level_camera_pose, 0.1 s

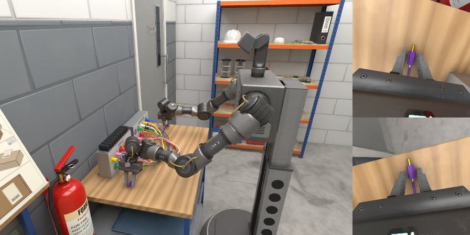R -82 753 1589, 6 95 30, 97 1 -23, 27. L -241 756 895, -10 97 -21, -97 -5 24, 27. Base. Camera 771, 0 40 92, 100 0 0
R480688647506595530597501477027 L440689474490597479403495524027 B500500500

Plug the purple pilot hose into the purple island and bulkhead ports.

R479689647509591541597501477027 L440689474490592462403498523027
